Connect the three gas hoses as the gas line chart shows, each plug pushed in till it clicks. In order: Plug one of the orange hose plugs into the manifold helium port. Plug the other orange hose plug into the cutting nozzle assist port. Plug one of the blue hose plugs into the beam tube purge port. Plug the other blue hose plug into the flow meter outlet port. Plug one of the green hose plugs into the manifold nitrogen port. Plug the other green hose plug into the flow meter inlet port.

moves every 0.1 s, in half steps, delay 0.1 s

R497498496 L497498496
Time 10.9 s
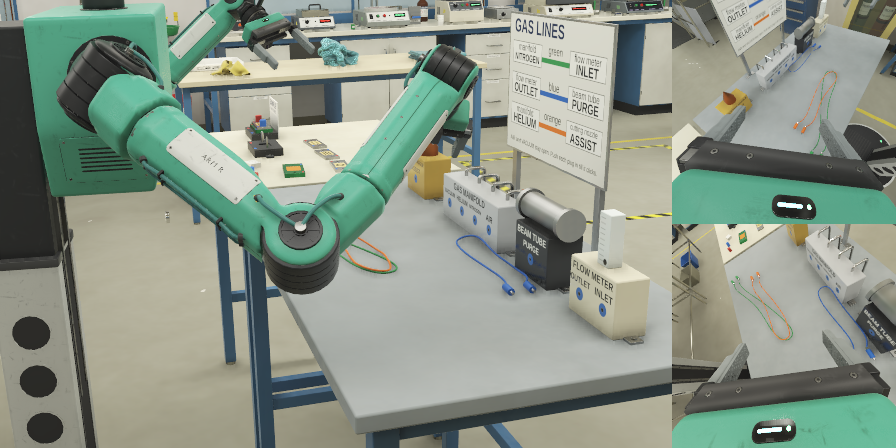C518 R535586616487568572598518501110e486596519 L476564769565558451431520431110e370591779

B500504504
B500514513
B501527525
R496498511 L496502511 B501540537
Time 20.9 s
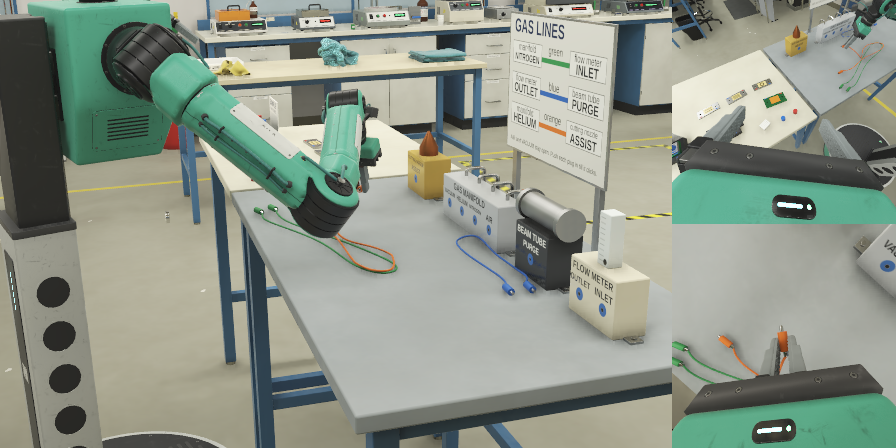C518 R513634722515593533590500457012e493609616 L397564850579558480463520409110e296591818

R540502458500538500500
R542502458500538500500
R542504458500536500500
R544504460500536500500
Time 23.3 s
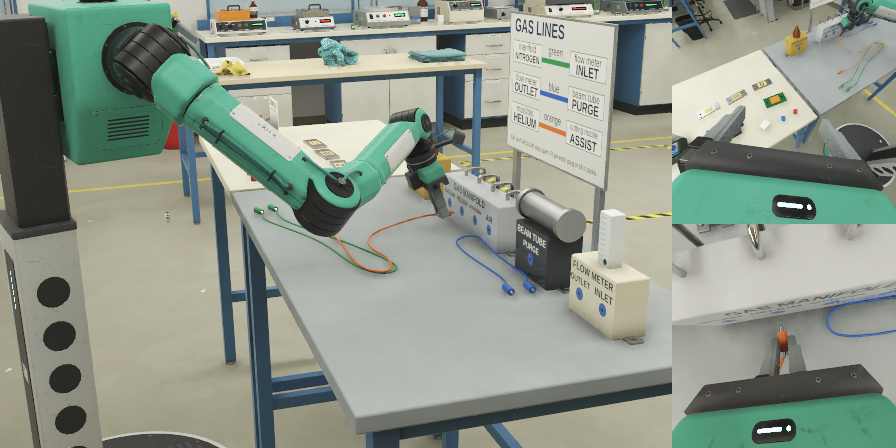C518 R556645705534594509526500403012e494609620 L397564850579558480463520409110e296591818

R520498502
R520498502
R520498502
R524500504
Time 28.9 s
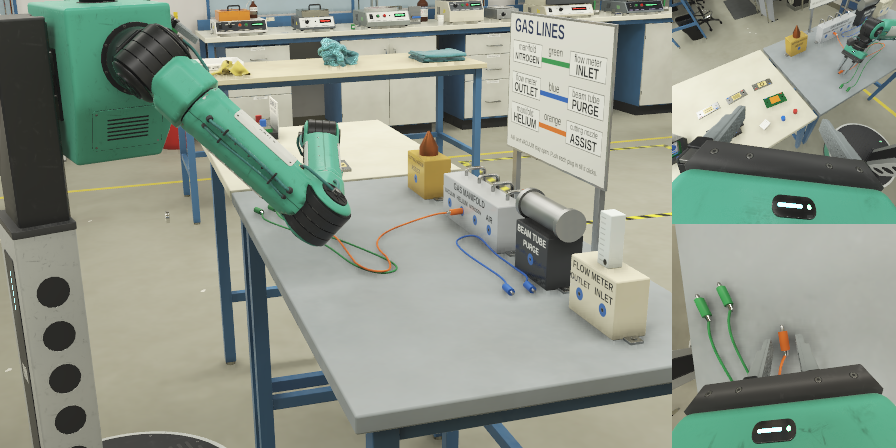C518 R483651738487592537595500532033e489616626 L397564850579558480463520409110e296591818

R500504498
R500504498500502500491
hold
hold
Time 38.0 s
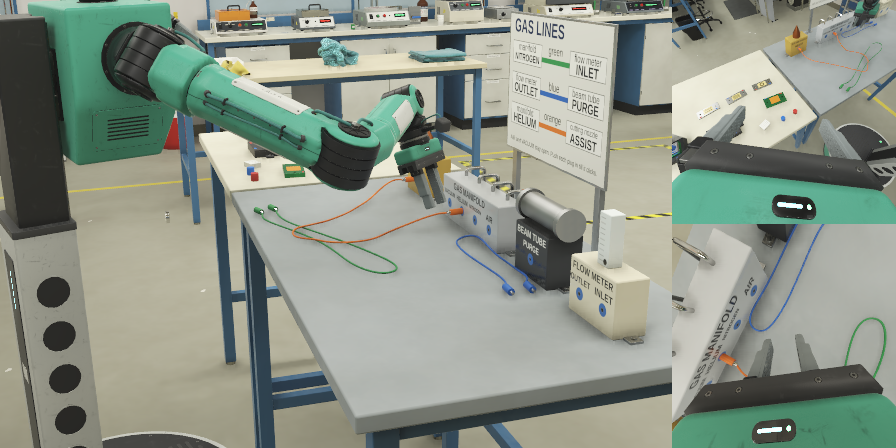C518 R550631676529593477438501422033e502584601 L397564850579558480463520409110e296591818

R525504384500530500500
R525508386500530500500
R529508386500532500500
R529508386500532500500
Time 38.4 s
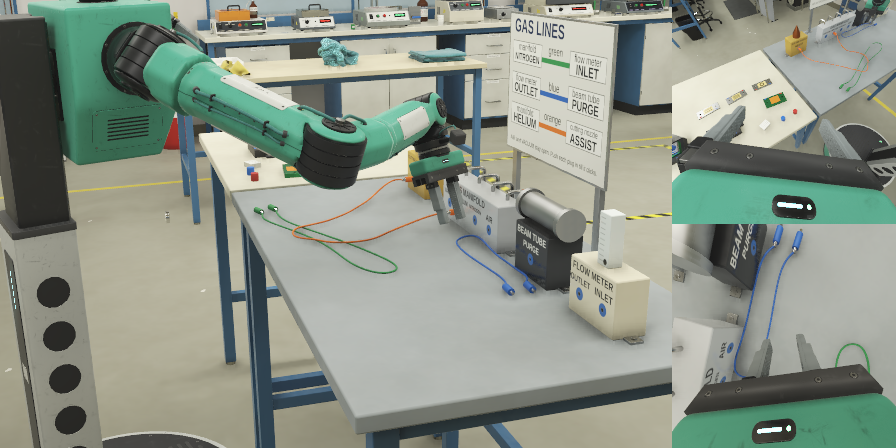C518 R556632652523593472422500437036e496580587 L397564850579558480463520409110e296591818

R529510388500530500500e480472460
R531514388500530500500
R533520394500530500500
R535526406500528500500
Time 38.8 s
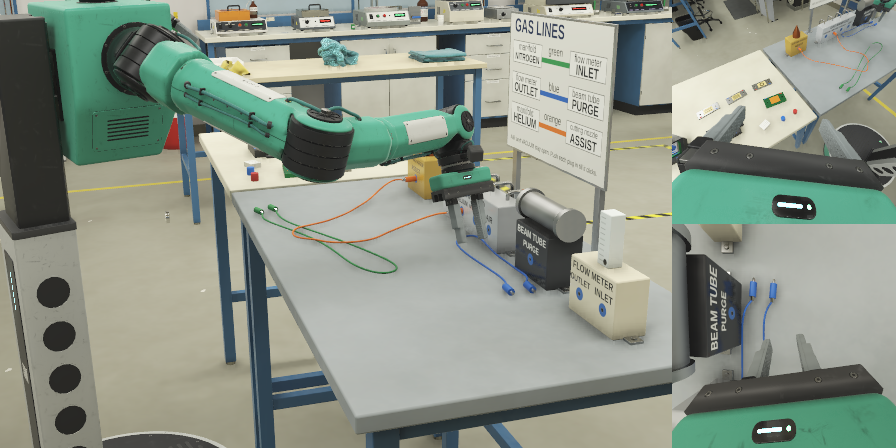C518 R561635632516593468411500454036e491574578 L397564850579558480463520409110e296591818

R531532434500520500500
R526532462500510500500
R514520484500504500500
hold
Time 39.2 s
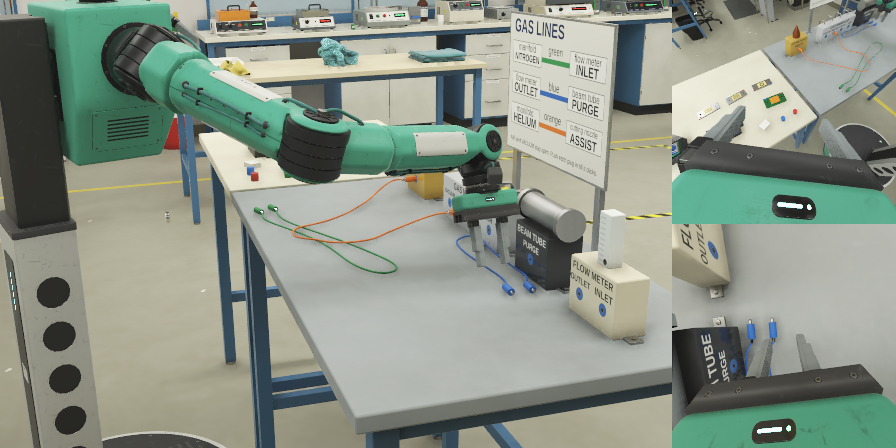C518 R569642614510593466404499471036e490575577 L397564850579558480463520409110e296591818

R498498500
hold
hold
hold
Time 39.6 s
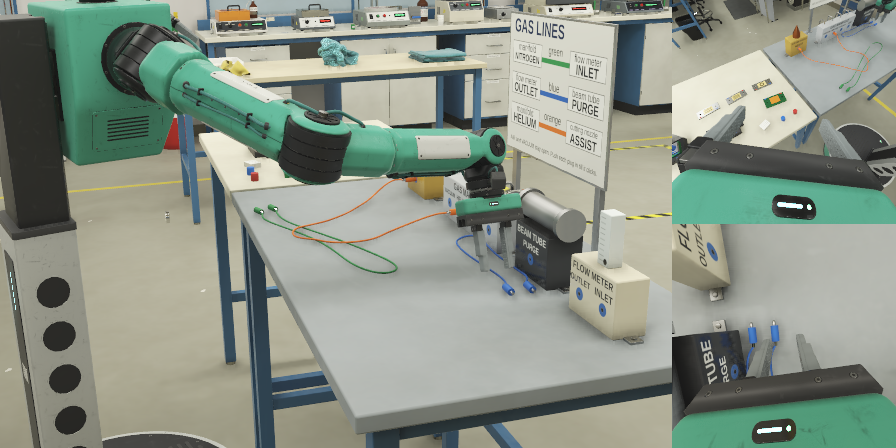C518 R570643614510593465404499471036e490575578 L397564850579558480463520409110e296591818

R498500502
hold
hold
hold
R508514494500502498500
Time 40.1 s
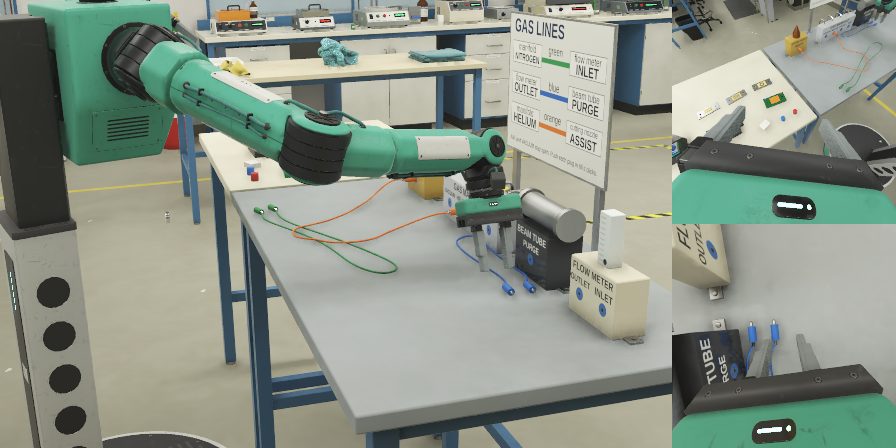C518 R570643614510593465404499471036e491575578 L397564850579558480463520409110e296591818

R518530490500504498500
R518538488
R510534490500504500500
R502528492
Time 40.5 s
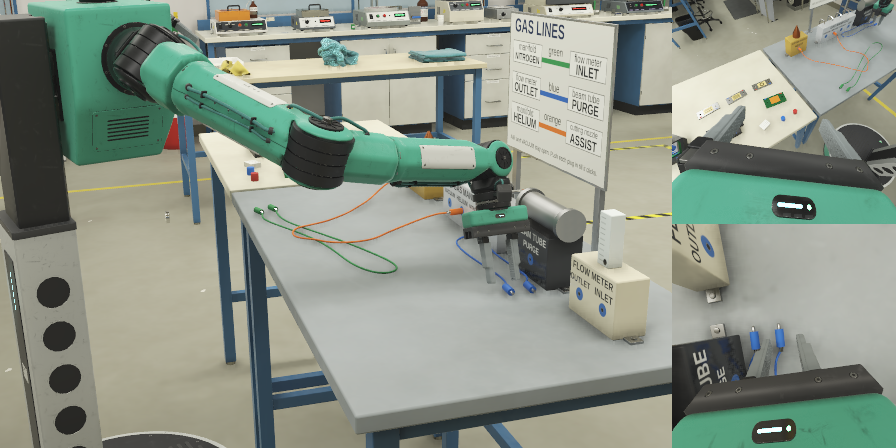C518 R573649612509593465404500473036e492578580 L398564850579558480463520409110e296591818

R500520496
hold
R498504500
hold
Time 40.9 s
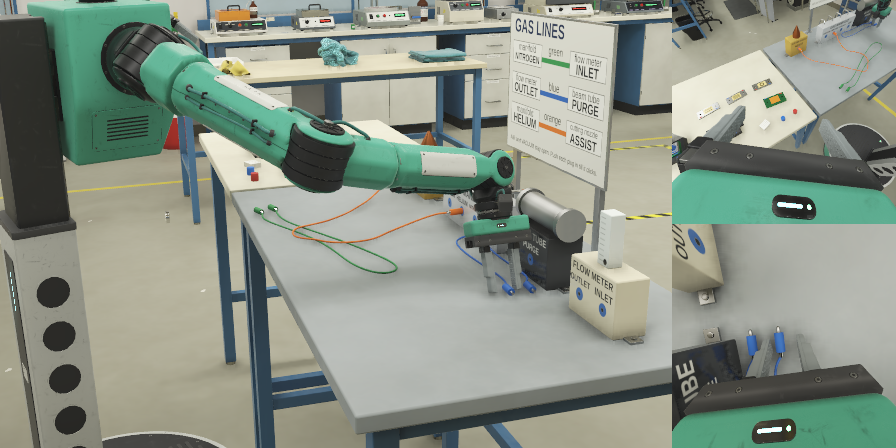C518 R573652611509593465403500475036e492580582 L397564850579558480463520409110e296591818

R500504500502500498490
hold
hold
R502504500
hold
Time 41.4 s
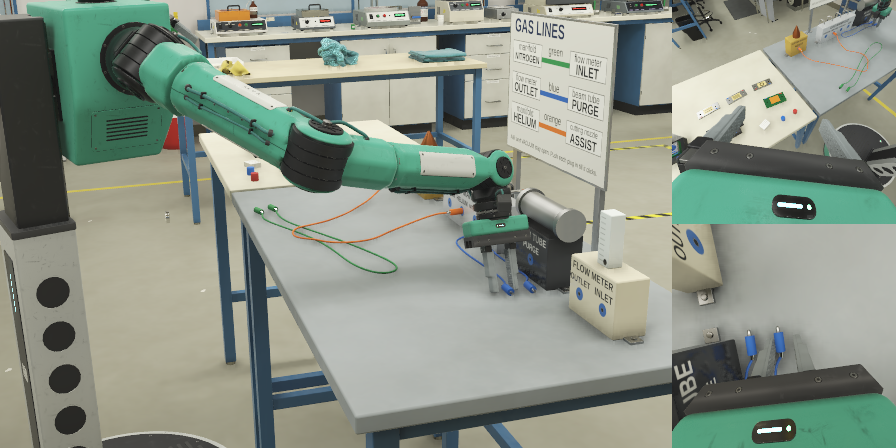C518 R573652611509593465403500475027e492580581 L397564850579558480463520409110e296591818

R502504500500498500473
hold
hold
hold
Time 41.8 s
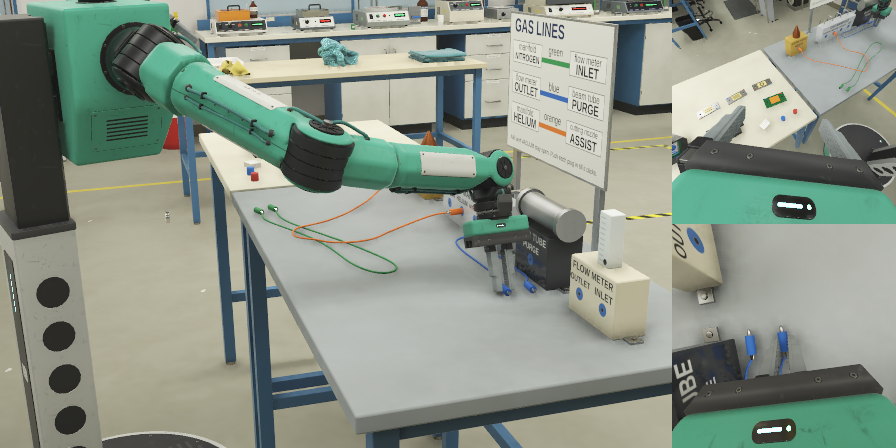C518 R573652611509593465403500474012e492580582 L397564850579558480463520409110e296591818

hold
hold
R498490498502498498500
R494478498502494498500
R494472498500482498500
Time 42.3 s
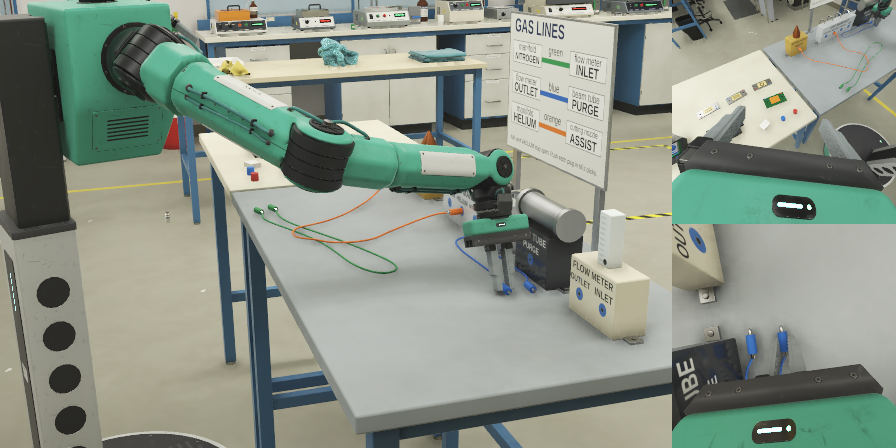C518 R573651612510593466404500473012e492579581 L398564850579558480463520409110e296591818

R494476500500472500500
R494482500500466500500
R494484500500464500500
R494486504500462500500
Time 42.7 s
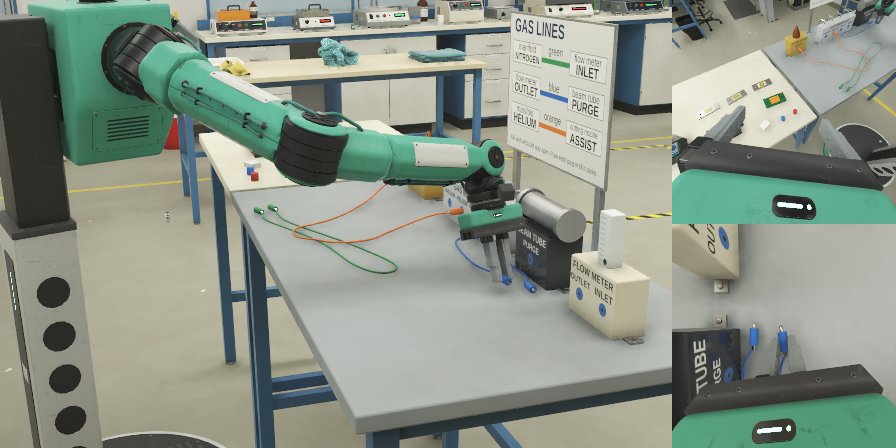C518 R572647612517593468411501454012e489575576 L397564850579558480463520409110e296591818

R494486504500462500500
R492486504500462498500
R490486504500462498500
R490486506500462500500
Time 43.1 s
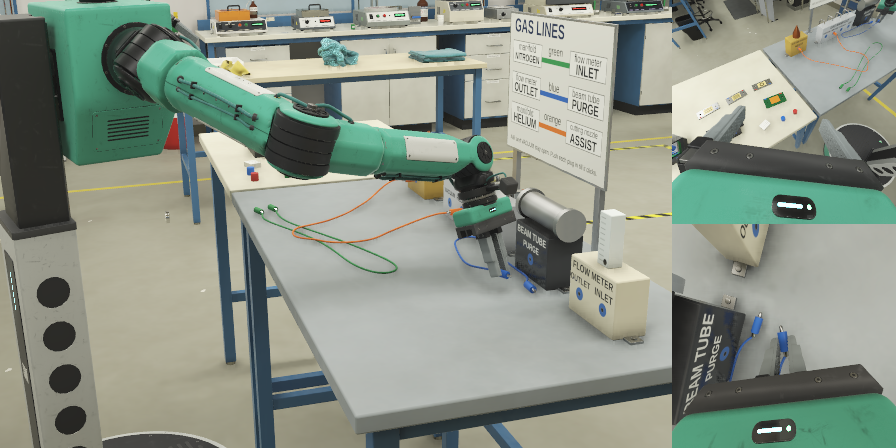C518 R571644613526593474427501431012e486571572 L397564850579558480463520409110e296591818

R490488508500462500500
R490490508500462500500
R488492508500462500500
R486490510500462500500
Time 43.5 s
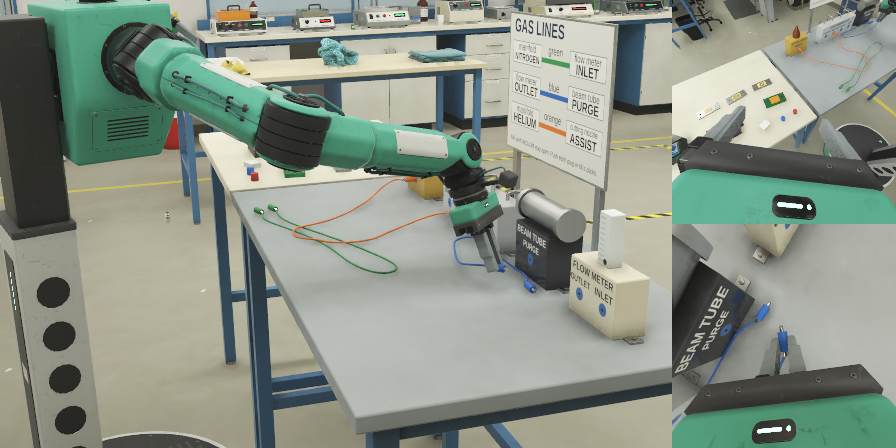C518 R569643614531593481446500416012e483567567 L397564850579558480463520409110e296591818

R486492510500464498500
R486494510500464498500
R486496512500462500500
R488496512500462500500
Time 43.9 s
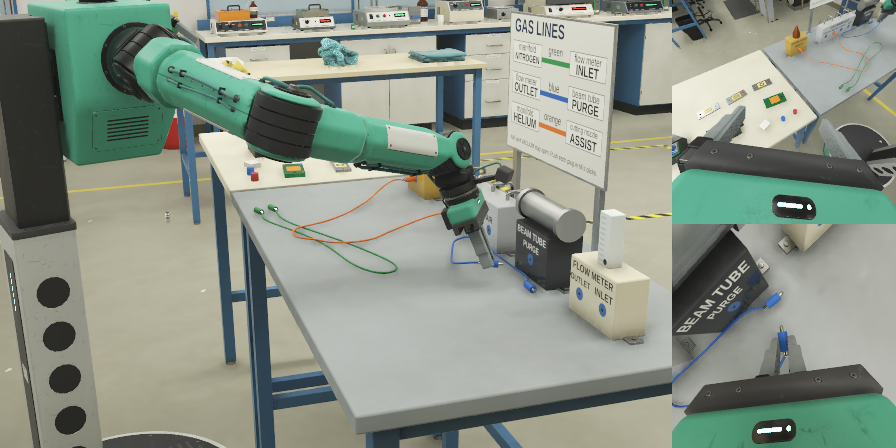C518 R566641617536593491474500404012e480563564 L397564850579558480463520409110e296591818

R488498514500462500500
R492502514500462500500
R496504514500462500500
R502506512500464500500
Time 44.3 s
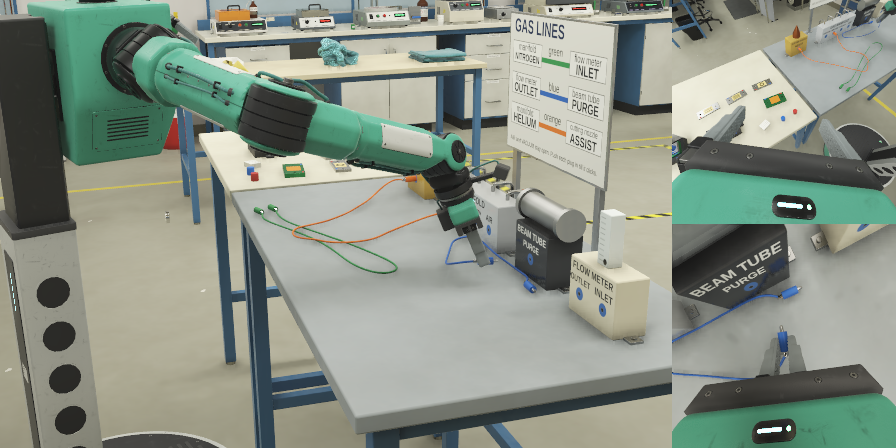C518 R565642620537593501501500400012e478560562 L397564850579558480463520409110e296591818

R506506508500466498500
R508508506502474498500
R508508504500482500500
R506504502500490500500
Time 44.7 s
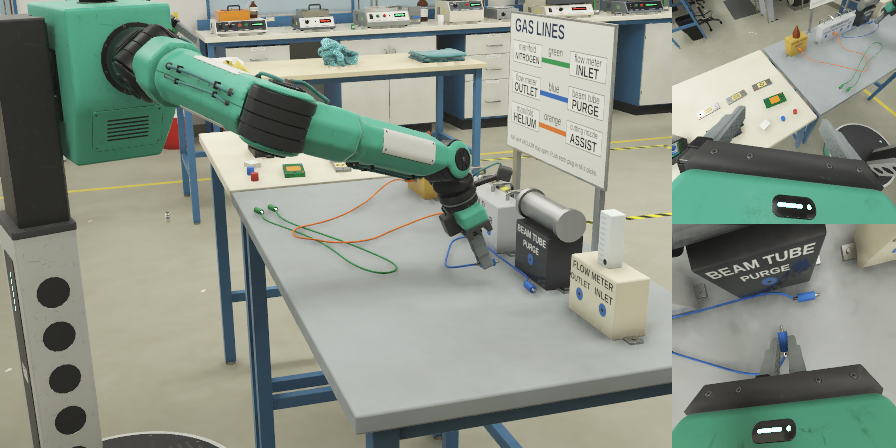C518 R566643621536593509523501403012e478560562 L397564850579558480463520409110e296591818

hold
hold
hold
hold
R518500506
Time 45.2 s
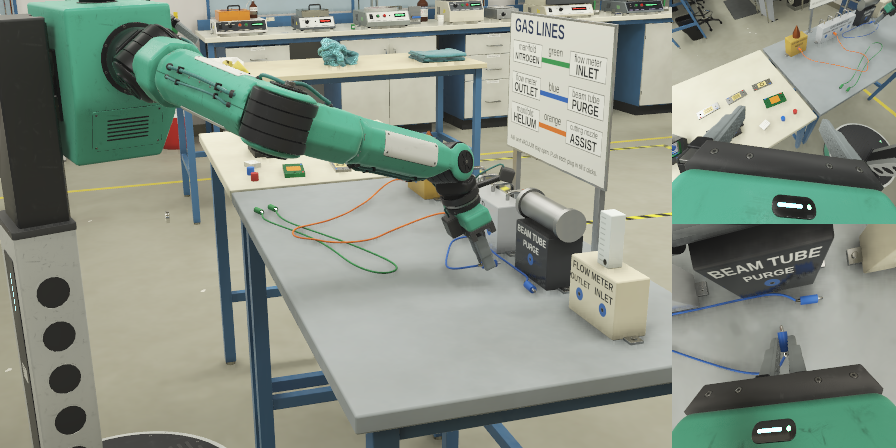C518 R567644622536593510526500403012e478561562 L397564850579558480463520409110e296591818

R538502512498500502500
R548502516
R546500514e530526532
R538498510
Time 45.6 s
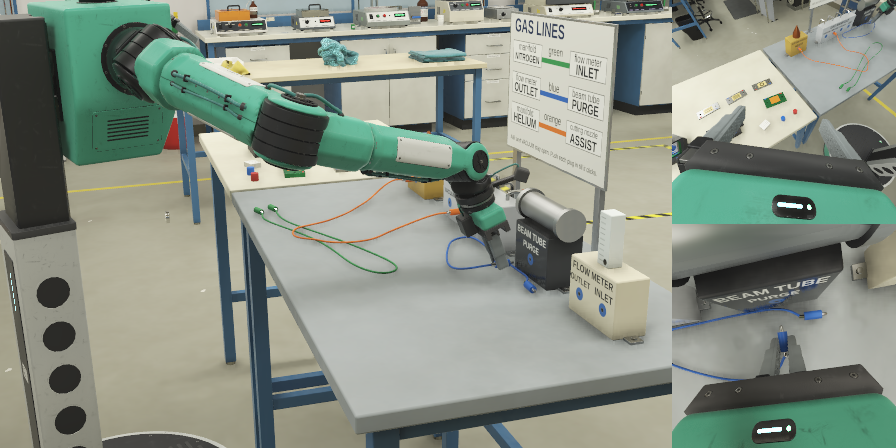C518 R573645624534593509526500403012e482566566 L397564850579558480463520409110e296591818

R528496506
R520498504
R518498502
R518498504
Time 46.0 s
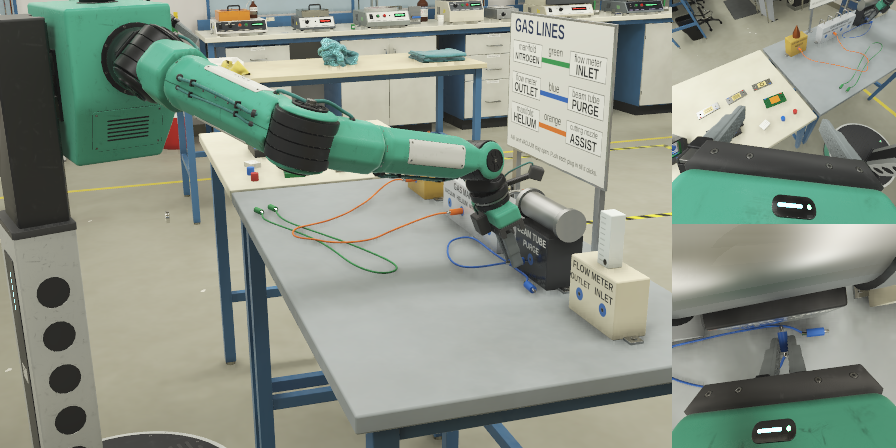C518 R581645626535593509526500403012e486569571 L397564850579558480463520409110e296591818

R520498506
R524498506
R526500504500502498500
R524500504
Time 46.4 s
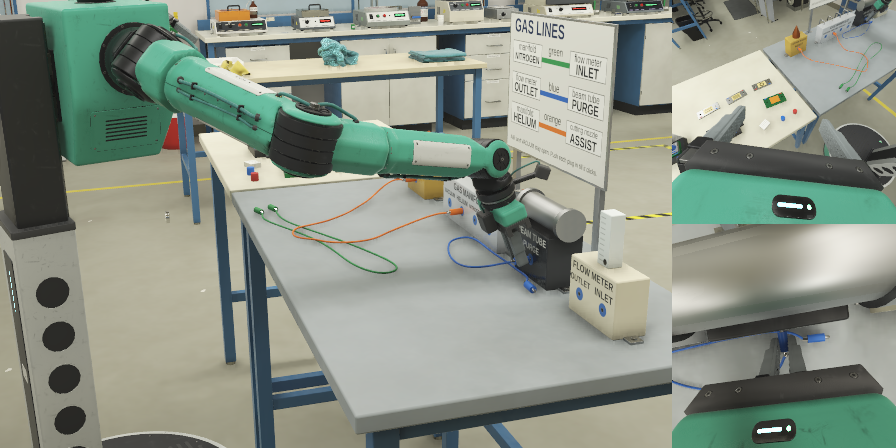C518 R583644626533594509526500403012e488572574 L397564850579558480463520409110e296591818

R514500502
R504500498
R494500496
R492500496
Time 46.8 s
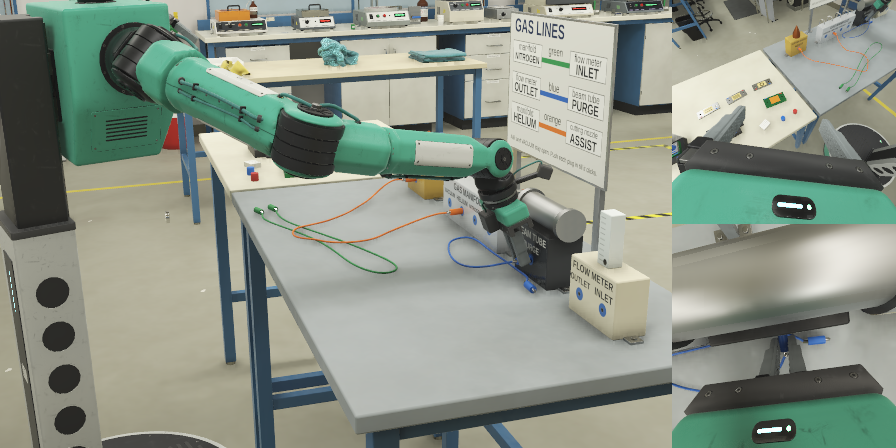C518 R584644627533594508525500403012e489572575 L397564850579558480463520409110e296591819

hold
hold
hold
R494498500500500502521
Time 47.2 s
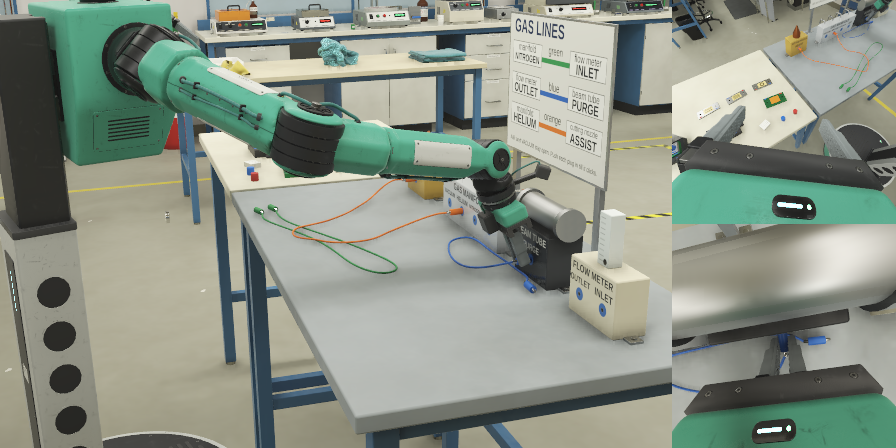C518 R584644627535593509525500403012e488571573 L397564850579558480463520409110e296591818

hold
hold
R498498498
R496498498
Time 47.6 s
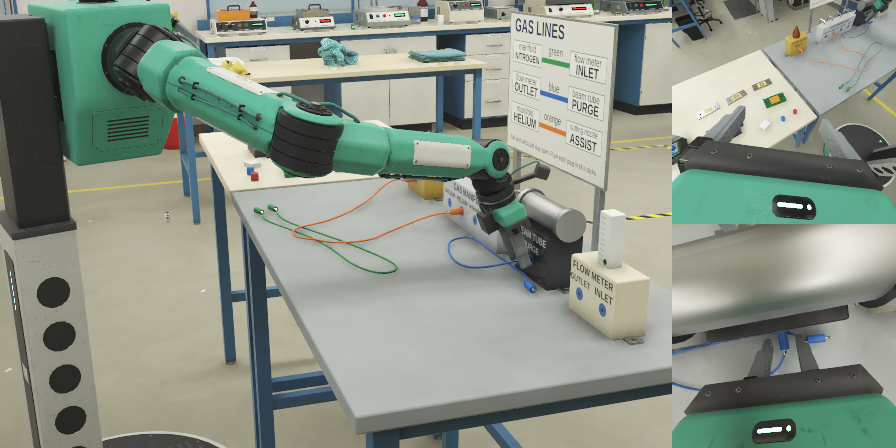C518 R583644627534593509525500403033e488571573 L397564850579558480463520409110e296591818

R484488496
R468478490
R462472484500510498500
R462476484502522498500
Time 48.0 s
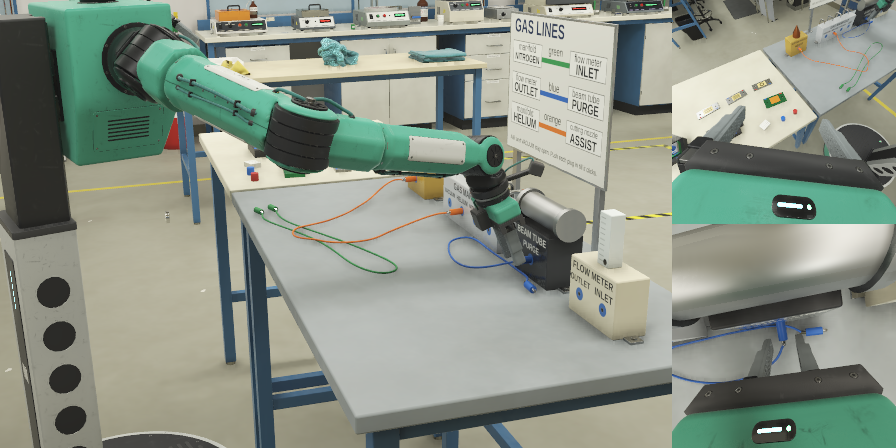C518 R579642625535593508524500403033e486569570 L398564850579558480463520409110e296591818

R472482488502532498500
R482488488500536498503
R488492490500538498500
R486492488500538498506
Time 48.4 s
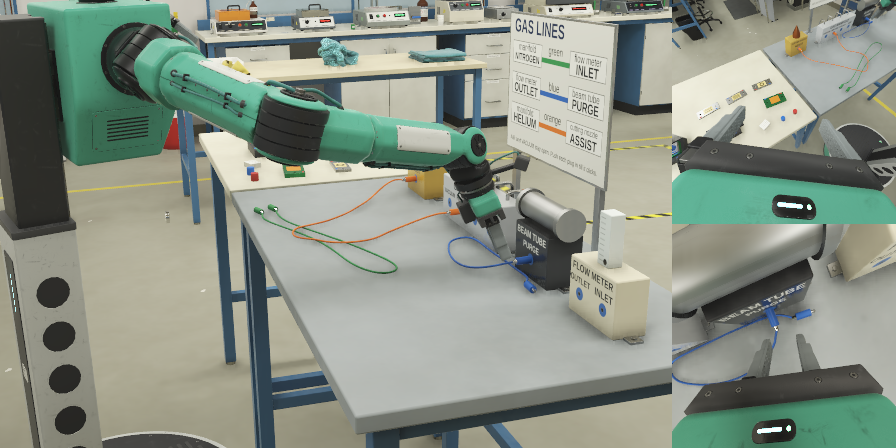C518 R574639623538593500501500400036e482565566 L397564850579558480463520409110e296591818

R486492486500538498500
R486492486500540498510
R486494486500540498500
R486494484498538498514
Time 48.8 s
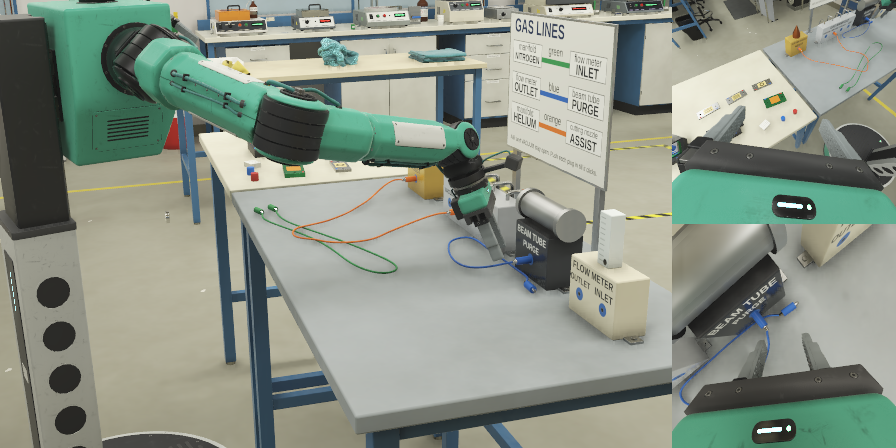C518 R572637620538592490473500404052e482565566 L397564850579558480463520409110e296591818

R486494482498538498500
R486496482500538498513
R488498482500540498500
R490500482498540500513
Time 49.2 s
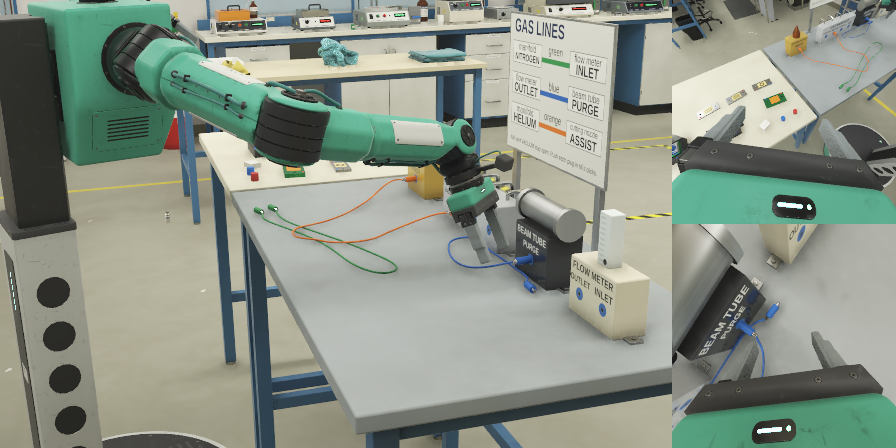C518 R569636616535591479447500415079e483565567 L397564850579558480463520409110e296591818

R492502480498540500500
R492502480498538498511
R494504480498538498500
R496506482498538498506
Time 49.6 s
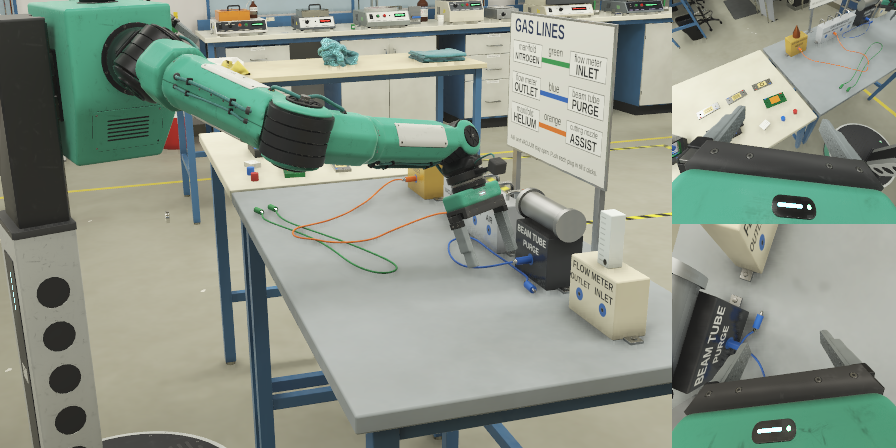C518 R568637612528591468425500433103e484568569 L398564850579558480463520409110e296591818

R500508486498538500500
R504508488498538500500
R506510494498538500500
R506508496496536498500
